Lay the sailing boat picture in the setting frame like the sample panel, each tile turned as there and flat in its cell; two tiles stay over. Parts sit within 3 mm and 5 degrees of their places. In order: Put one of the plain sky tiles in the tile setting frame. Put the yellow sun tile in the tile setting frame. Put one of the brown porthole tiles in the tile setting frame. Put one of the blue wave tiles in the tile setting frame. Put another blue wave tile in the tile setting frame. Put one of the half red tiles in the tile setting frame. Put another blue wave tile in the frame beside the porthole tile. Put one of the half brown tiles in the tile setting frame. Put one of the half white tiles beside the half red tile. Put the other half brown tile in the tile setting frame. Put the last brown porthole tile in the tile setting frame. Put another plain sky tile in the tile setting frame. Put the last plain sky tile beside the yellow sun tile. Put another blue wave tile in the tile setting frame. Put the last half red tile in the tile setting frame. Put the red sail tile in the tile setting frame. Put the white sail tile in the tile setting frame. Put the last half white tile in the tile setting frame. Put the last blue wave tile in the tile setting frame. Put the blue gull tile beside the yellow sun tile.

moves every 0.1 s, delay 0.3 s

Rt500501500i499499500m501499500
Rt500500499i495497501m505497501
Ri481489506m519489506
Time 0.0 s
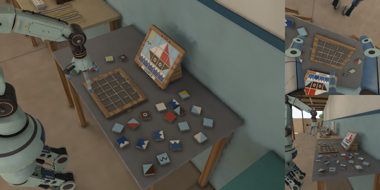C548 R432709464500600500460500592142t500418647i571541647m429541647e362610430

Rt500501499i481489505m519489505
Rt500503500i481489504m519489504
Rt500505501i481489502m519489502
Rt500506501i481489500m519489500
Rt500506501i481489499m519489499
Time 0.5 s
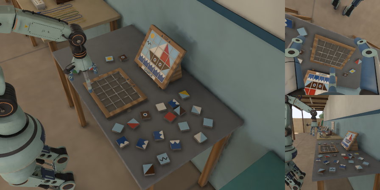C548 R432709464500600500460500592125t500419646i557533651m443533651e362610430

Rt500509500i481489497m519489497
Rt500511500i482490496m518490496
Ri486492495m514492495
hold
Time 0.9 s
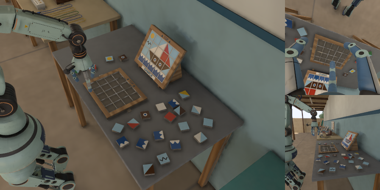C548 R432709464500600500460500592086t500426647i534520652m466520652e362610430

hold
R502503498500499500500
R505508495500496500500
R513519488500491500500
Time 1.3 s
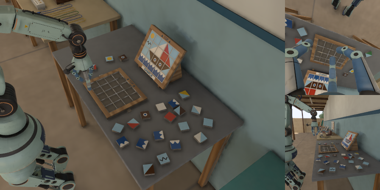C548 R432709464500600500460500592052t500436647i516509647m484509647e362610430

R520529481500486500500
R525537476500483500500
R528542473500480499500
R529543472500479499500
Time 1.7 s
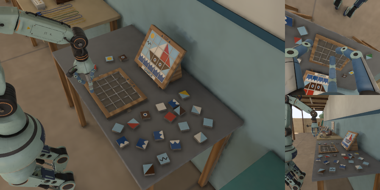C548 R435713461499600500453500588050t500437647i515509647m485509647e365611431

R530544472499479499500
R530544471499479499500
R530543472500479499500
R526539475500481499500
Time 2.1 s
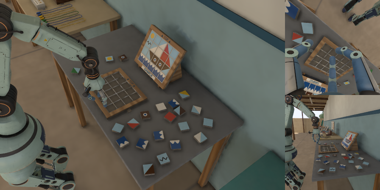C548 R447731450499600501430499572050t500437647i515509647m485509647e381616434

R522532479499485499500
R515521486499490499500
R507510494500495499500
R502504497500498499500
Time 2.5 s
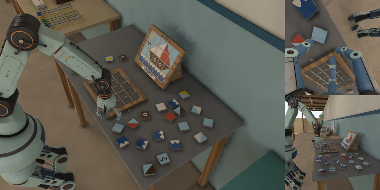C548 R460750438499600501412498547050t500437647i515509647m485509647e400625433

hold
hold
hold
R500505502499499499500
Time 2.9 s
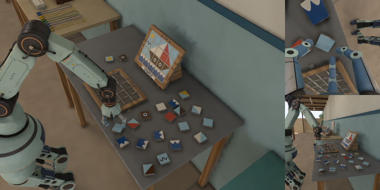C548 R464756434499600501408499538050t500437647i515509647m485509647e406630432

R501510502
R501514501
R501515501
R500513500
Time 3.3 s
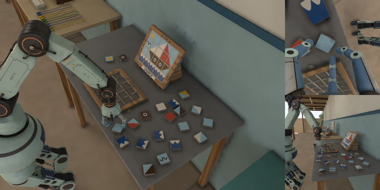C548 R464757435500600500407500537050t500437647i515509647m485509647e406630433

R500509500
R499505500
hold
hold
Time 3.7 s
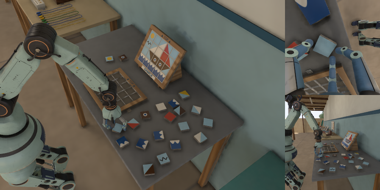C548 R465763435500600500407500537050t500437647i515509647m485509647e410633433

Rt500511500i496498500m504498500
hold
hold
Rt500504500i499499500
Rt500505499i499499499
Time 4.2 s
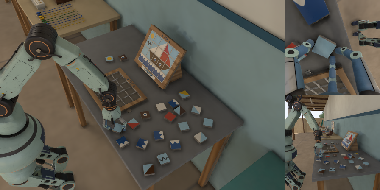C548 R465764435500600500407500537044t500442647i514508647m486508647e411633433

Rt500507499i498498499m502498499
Rt500508498i498497498m502497498
Rt500508499m502496498
Ri497495498m502494497
Rt500507500i497494498m502493497
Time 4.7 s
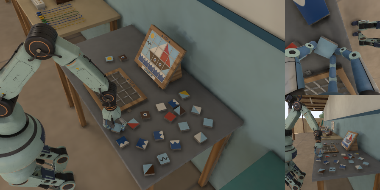C548 R465764435500600500407500537039t500447646i512508647m488508647e411633433

hold
hold
R500490500
R500481501
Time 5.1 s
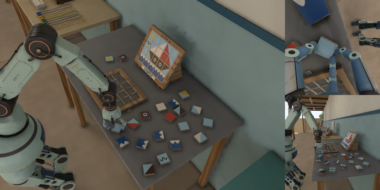C548 R465764435500600500407500537038t500448646i512507647m488507646e411633433

R499479504500501500500
R497480510500502500500
R493483524500505500500
R489487539500508500500
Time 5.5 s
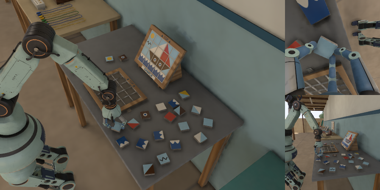C548 R465760435500600500407500537038t500447646i511507646m488506646e408631433

R485492549500510500500
R483497554500511501500
R483499556500511501500
R483500558500512501500
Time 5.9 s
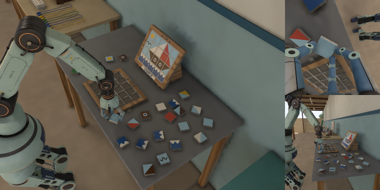C548 R462752445501600499410501544038t500447646i511507646m488506646e402627437

R483500557501512500500
R483500556501511500500
R482500557501512501500
R483500557501512501500
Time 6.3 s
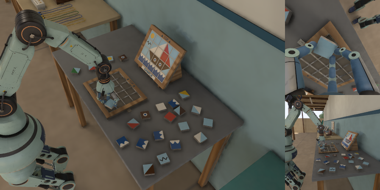C548 R454751470500600498419501559038t500447646i511507646m488506646e399627446

R483501558501512500500
R483502556500511500500
R484503551501510501500
R487503541501509501500
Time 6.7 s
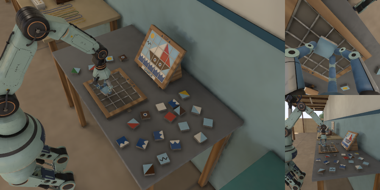C548 R446751495499600498431501573038t500447646i511507646m488506646e397630457

R492504527501506500500
R496504514501503500500
hold
hold
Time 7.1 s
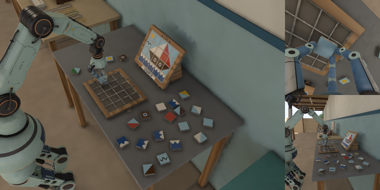C548 R439752517498600498444501583038t500447646i511507646m488506646e396635468

R500500500
hold
hold
R499503500
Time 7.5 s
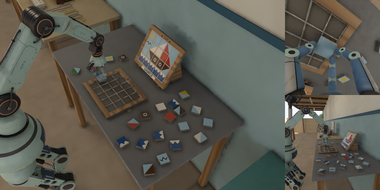C548 R438753521498600499446500584038t500447646i511507646m488506646e396636470

R499508500499499501500
R499511500
R500512500
R500510500
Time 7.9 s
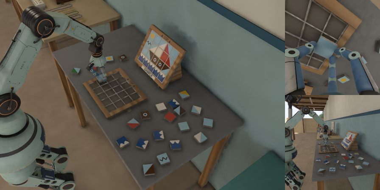C548 R438754521498600499446500584038t500447646i511507646m488506646e396637470

R500507500
R500504500
hold
hold
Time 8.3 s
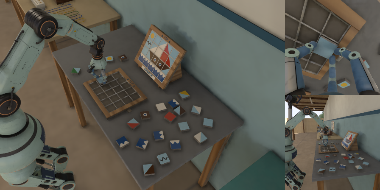C548 R438759521497600498445500584038t500447646i511507646m488506646e398639472

hold
Rt500485500i506503500m494503500
Rt500482498i508505499m492505499
Rt500478496
Rt500494499i503502500m497502500
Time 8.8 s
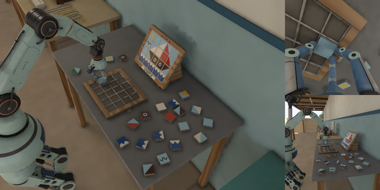C548 R438760521498600498445500584038t500447646i511507646m488506646e398640472

Rt500505501i498499501m502499501
Rt500510502i497498501m504498501
Rt500507502
hold
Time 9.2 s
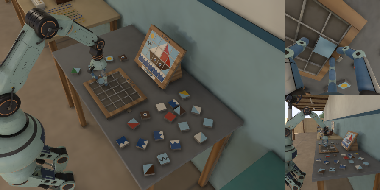C548 R438760521498600498445500584062t500426644i518511645m481510645e398640472

hold
R499488501
R499477502
R500479501m500500501
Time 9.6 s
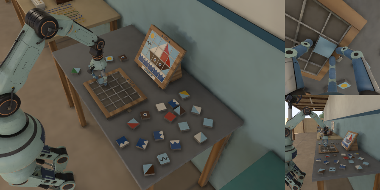C548 R438760521498600498445500584051t500436647i516509646m484509646e398640472

R501485499500500499500
R501481499501500499500
R500475499501500499500
R500480499501500499500
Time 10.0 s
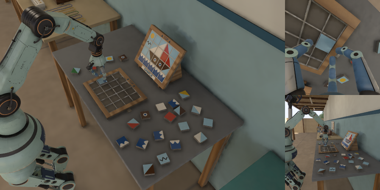C548 R437753521498600498445500584050t500436647i515509646m485509646e396636470

R500488500
hold
hold
R500500500
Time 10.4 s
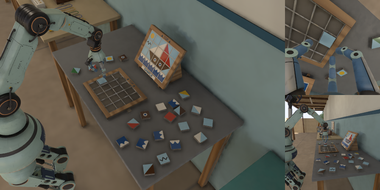C548 R438744521500600500445500584050t500436647i515509646m485509647e392632466

hold
B501500501
B509499507
B524498518
R503501501500500500500 B539497529
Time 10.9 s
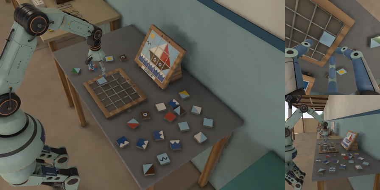C548 R438743521500600500445500584050t500436647i515509646m485509647e392631466

B549496536
B550496538
B544497533
B533497525
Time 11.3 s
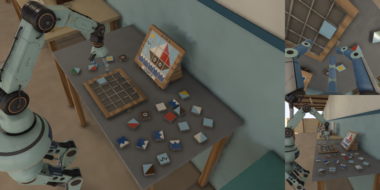C548 R443742530500600500440500580050t500436647i515509646m485509647e399631471

B516498513
hold
hold
hold
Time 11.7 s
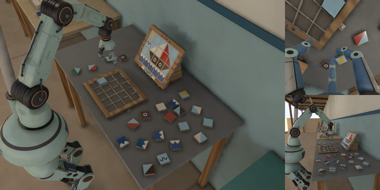C548 R450743545500600500433500574050t500436647i515509646m485509647e412631482

hold
hold
hold
hold
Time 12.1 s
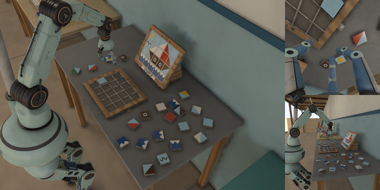C548 R449743544500600500433500574050t500436647i515509646m485509647e413631483

hold
hold
R500502504500502500500
R499504510500504500500
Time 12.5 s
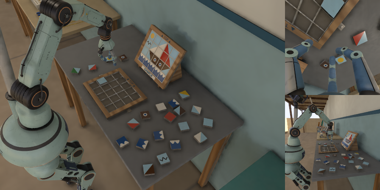C548 R449743544500600500433500574050t500436647i515509646m485509647e413631483

R497509523500509500500
R496515536500515500500
R495519547500519500500
R495521552500521500500
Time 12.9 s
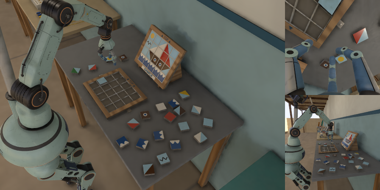C548 R449744547500600500436500577050t500436647i515509646m485509647e413633484

R495520549501521500500
R495517541501517500500
R497511525501511500500
R499505512501506500500
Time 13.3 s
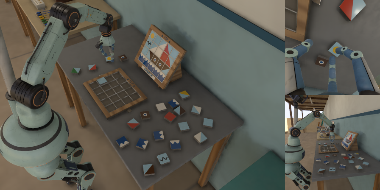C548 R447752568500600499461501592050t500436647i515509646m485509647e415646498

R500501505
hold
hold
hold
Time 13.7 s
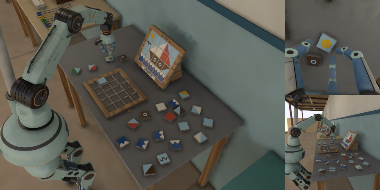C548 R446756578499600499476501597050t500436647i515509646m485509647e415656506

R499505500
R498509499501500499500
R498513499
R499514500
R500512500
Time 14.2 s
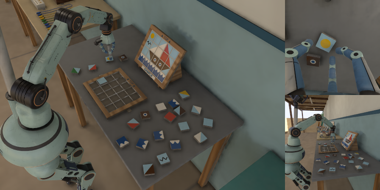C548 R446757578499600500476500597050t500436647i515509646m485509647e415657507

R500508500
R500504500
hold
hold
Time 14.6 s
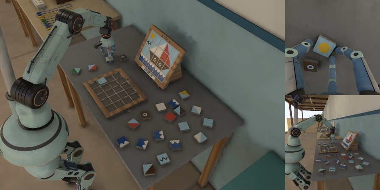C548 R445763578500600500476500597050t500436647i515509646m485509647e415659507

Rt500511500i496498500m504498500
hold
Ri497498500
Rt500504500
Rt500506500m502499499
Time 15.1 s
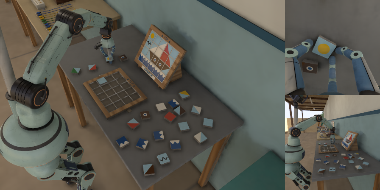C548 R445764578500600500476500597048t500439647i515509647m485508647e415659508

Rt500507499i498498500m502498498
Rt500508499
Rt500508499i497497499m502496497
Ri497496498m502495497
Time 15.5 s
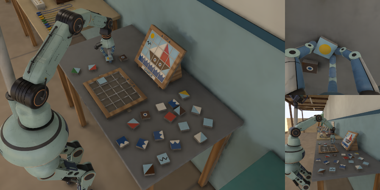C548 R445764578500600500476500597039t500447647i512508647m488508647e415659508

Ri497494497m502493497
hold
hold
R500490500
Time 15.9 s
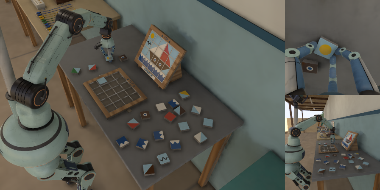C548 R445764578500600500476500597038t500448646i511508647m488508646e415659508

R500481499
R501478496500499500500
R503481491500498500500
R508484479500495501500
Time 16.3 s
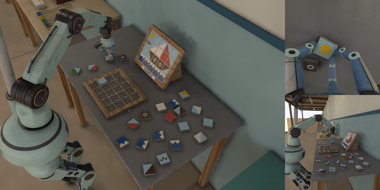C548 R445761578500600500476500597037t500447646i511507646m488507646e415658507

R512488466499492501500
R515492456499491501500
R516496451499490501500
R517499450499489500500
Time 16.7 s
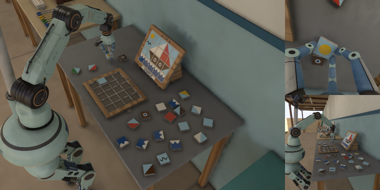C548 R448753571500600501470499595037t500447646i511507646m488507646e415651502

R517501450499489500500
R515502455499490501500
R512503462499492501500
R508503475499495500500
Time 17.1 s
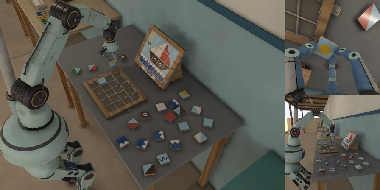C548 R455752549499600500455499589037t500447646i511507646m488507646e418640491

R504503488499497500500
R502502496
hold
hold
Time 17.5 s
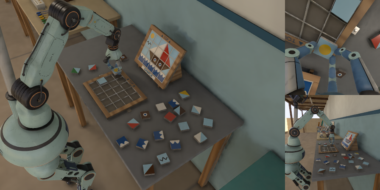C548 R459753535498600500446499584037t500447646i511507646m488507646e420636483

hold
R499503501499500499500
R498507501
R498510501
R499511501
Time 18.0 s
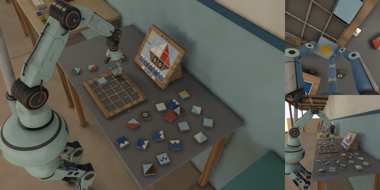C548 R460754535498600499446500584037t500447646i511507646m488507646e420636483

R499509500
R500506500
R500503500
hold
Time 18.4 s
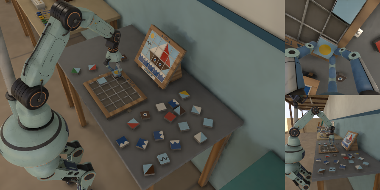C548 R459758535499600498446501584037t500447646i511507646m488507646e421638485

hold
hold
Rt500485500i505503500m494503500
Rt500482498i508505499m492505499
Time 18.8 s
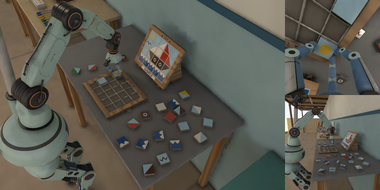C548 R459760535499600498446501584037t500447646i511507646m488507646e422638485

Rt500479497
Rt500494499i503502500m498502500
Rt500505501i499499501m502499501
Rt500509502m504498501
Rm503498501
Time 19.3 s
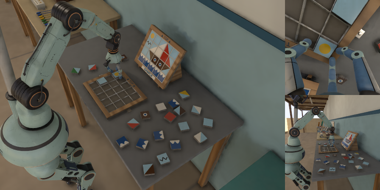C548 R459760535499600498446501584058t500430645i517510645m482510645e422638485

Rt500503501i498499500m502499501
Ri499499500
hold
hold
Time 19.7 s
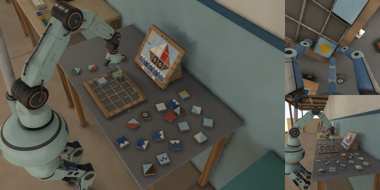C548 R459760535499600498446501584052t500435646i516510646m484509646e422638485

R499488501
R499478503
R500481505
R502491508
R505496521500500499500
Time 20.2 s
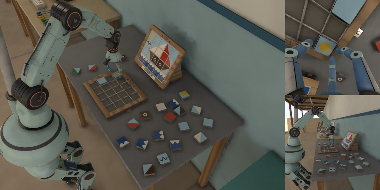C548 R459756536499600498446501584050t500436647i515509646m484509647e421637484

R507498536501500499500
R507499546501501500500
R507500552
R508502555501501499500
